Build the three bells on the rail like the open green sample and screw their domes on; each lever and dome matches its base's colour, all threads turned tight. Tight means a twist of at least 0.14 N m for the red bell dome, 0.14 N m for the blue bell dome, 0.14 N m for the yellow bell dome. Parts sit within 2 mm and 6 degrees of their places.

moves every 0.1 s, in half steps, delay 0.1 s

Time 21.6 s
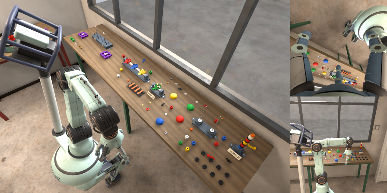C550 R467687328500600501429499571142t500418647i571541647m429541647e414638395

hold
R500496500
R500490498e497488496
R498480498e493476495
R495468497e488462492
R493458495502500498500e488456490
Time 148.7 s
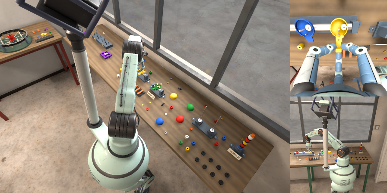C550 R489730513500600500516500401014t500485646i513507646m487508646e485629434

Rt499508496i490496496
hold
hold
R504512501500500498500
R507524503500502498500
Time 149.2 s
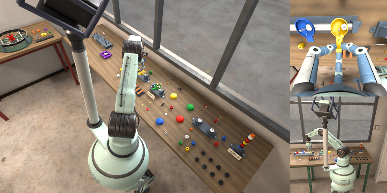C550 R489731513500600500516500401014t500485646i513508647m487508646e485630434

R505526503
R502522502
R500518500
R500518500
R500516500
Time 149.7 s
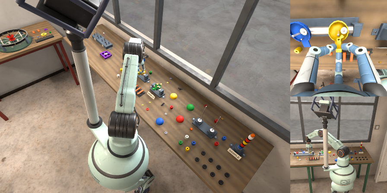C550 R490737513500600500515500401014t500485646i513508647m487508646e485633436

R500514500
R500510500
hold
hold
Rt499505498i492496496m509495495
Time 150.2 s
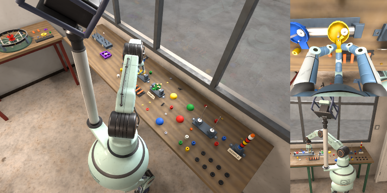C550 R490739513501600500515500401014t500486645i513508646m487508647e485634436

Rt500502500i497499499m503498499
Rt500499500i501501500m499501500
Rt500497500i503502500m497502500
Rt500496499i504502500m497502500
Ri503502500
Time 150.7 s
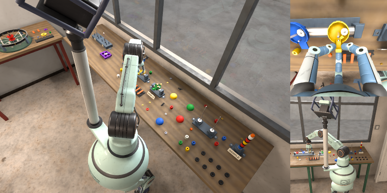C550 R490739513501600500515500401018t500483646i514509646m484509647e485634436

Rt500499500i504502501m498501500
Rt500499501i502501500
R500498500t500498501
R500490500i501500500
R500478500
R500460500
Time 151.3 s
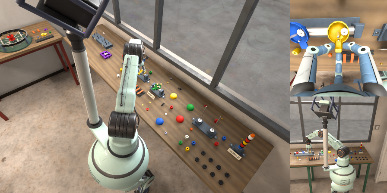C550 R490737513500600500515500401025t500480646i518511647m482511647e485633436

R500448500
R500450500
R500462500
R500480500
hold
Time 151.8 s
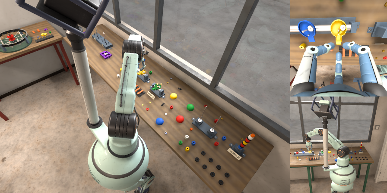C550 R490727513501600500515500401026t500479646i518510647m482511647e485628434

hold
R500500500
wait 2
R513500495500498500500t500499500
R532498488500492500500
R557496479500474500500
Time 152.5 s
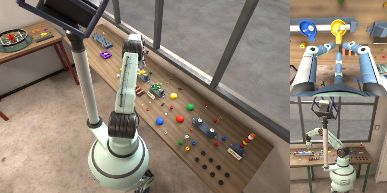C550 R491726513501600500516500401026t500479646i518510647m482511647e486627433

R576494473500454500500
R588496469500432498500
R593500466500416498500
R593504466498408498500
R592508468498408498500
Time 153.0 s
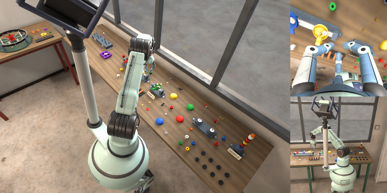C550 R514725504500600500567500426026t500478646i518510647m482511647e498622428

R594510468500406498500
R593512466500406498500
R591516466500408498500
R590520469500408498500
R590522469500408498500
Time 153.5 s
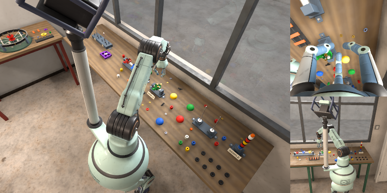C550 R536728496500600500600500495026t500478646i518510647m482511647e508623425

R590524469498408498500
R590526469498408498500
R590528469500408498500
R588528469500422498500
R578526471500442498500
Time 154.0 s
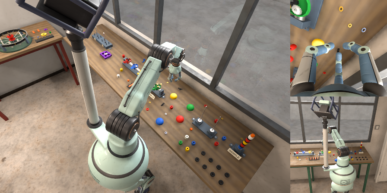C550 R561735487500600500569500573026t500478646i518510647m482511647e521629422

R559520478500466500500
R538514487500486500500
R519506494
hold
hold
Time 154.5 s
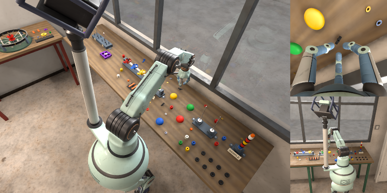C550 R575739482500600500545500589026t500478646i518510647m482511647e529636420

hold
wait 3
R500512500
R502526502
R502544502
R502556502
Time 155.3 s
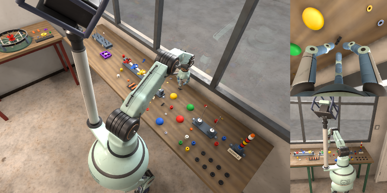C550 R575743483500600500545500589026t500478646i518510647m482511647e529639421

R502552502
R502542502
R500528500
R500518500
R500510500
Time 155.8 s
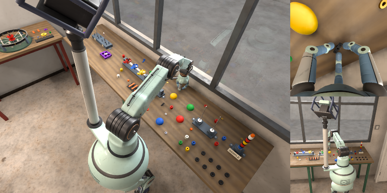C550 R575754483500600500545500589026t500478646i518510647m482511647e530646423

hold
Rm499500500
hold
R500506500i501501500m499501500
R500498500
R500492500t500500501
R500490500
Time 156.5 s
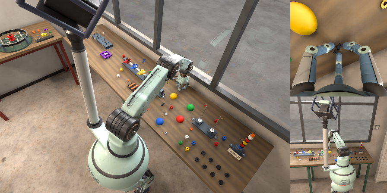C550 R575753483500600500545500589027t500478647i519511647m481511647e530646423

hold
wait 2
Rt500506499i496497500m504497500
hold
Rt500506500i496497500m504497500
Rt500505500i495497500m505497500
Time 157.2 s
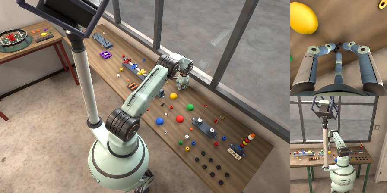C550 R575753483500600500545500589021t500483646i517510647m483510647e530645423

Rt500499500i495497500m505497500
Ri495497500m500500499
Rt500499499i494496499m499500499
Ri494496499
Rt500503499i497498498m503498499
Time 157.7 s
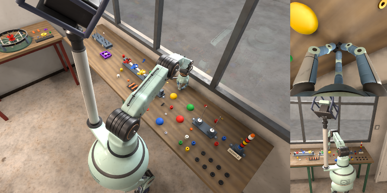C550 R575753483500600500545500589015t500482647i511507647m486508646e530645423

Rt500505498i497498497m506497498
R500498500i499498498
R500492500m502498499
R500482500i499497499m500498500
R500472500i498498499m501498500
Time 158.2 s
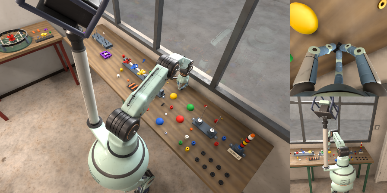C550 R575752483500600500545500589009t500485646i509506646m490507645e530645423

R500468500
R498472500t500501502i498500502m501500502
R500480500t500502502m502499502
Rt500502501i498499501m502499501
Rt500505500i496498500m505497500
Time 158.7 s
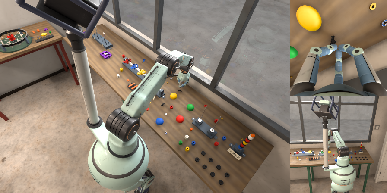C550 R575745483500600500545500589004t500488647i507504647m491505647e529640422

R500500500t500505500m505497500
Rt500505500
Ri498499499m503499499
R500498500t500503498i494497497m506497497
R500490500t500500498i498499497m502499497
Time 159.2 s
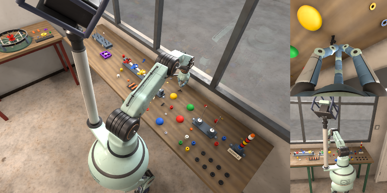C550 R575745483500600500545500589000t500492648i506504648m493504648e529640422

R500480500t500493499i506503498m495503498
R500476500t500488500i512507499m489507499
R498476500t500489500i512507500m489507500
R498486500
R500494500t500497500
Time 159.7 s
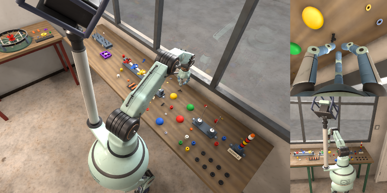C550 R575739483500600500545500589024t500480647i517510646m483510647e529637421

hold
hold
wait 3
R498508490500492500500t500490500i509505500m491505500
R496514478500482500500t500487500i511506500m489506500
R492520469500470500500t500489500
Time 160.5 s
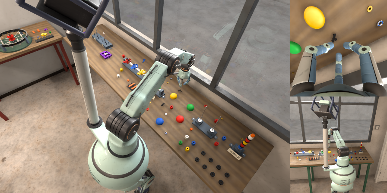C550 R575741481500600500540500592040t500471647i524514647m476514647e529635420

R491524465500464500500
R492528469500474500500
R495530474498486500500
R497532486
R499530494
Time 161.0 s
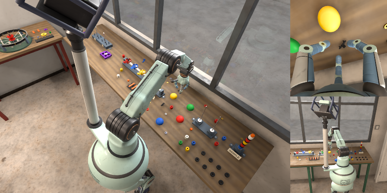C550 R573748473500600500521500598052t500466647i530517647m471517647e530634418

R500524500
R500518500
R498516500
R500514500
R500510502
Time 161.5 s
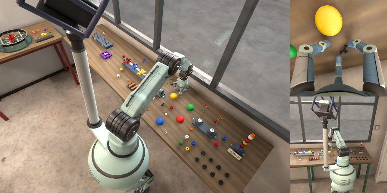C550 R573753473500600499521501598052t500466647i530517647m471517647e530637419

hold
R500500500
Rm500501500
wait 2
Rt500512500i489494500m511494500
hold
Rt500512500i490494500
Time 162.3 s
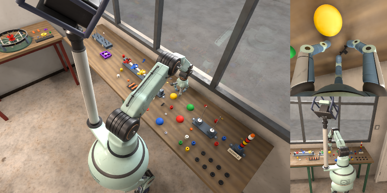C550 R573754473500600500521500598042t500471647i526514647m474515647e531637420

Rt500501499i496499498m504498498
hold
Rt500497499m504499497
hold
hold
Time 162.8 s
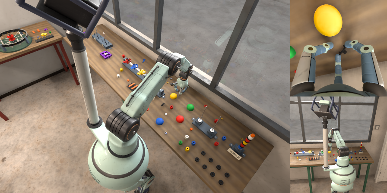C550 R573754473500600500521500598037t500476646i525512647m476512647e531637420

hold
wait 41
R500496500
R500490500
R500482500
R500474500
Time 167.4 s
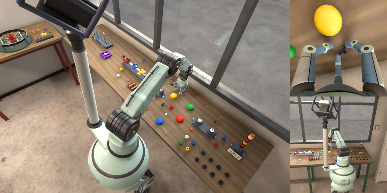C550 R573753473500600500521500598037t500475646i525512647m476512646e530637419

R500478500
hold
R500498500
hold
hold
hold
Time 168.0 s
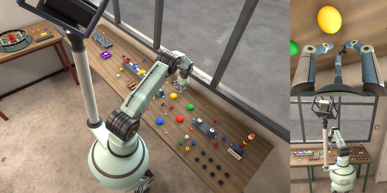C550 R573749473500600500521501598037t500475646i525512647m476512646e530634419

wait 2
R500500500498496500500
R502500500494488501500
R504498499486478503500
R504498499480470502500
R504498499473462499500
R506500499469456498500
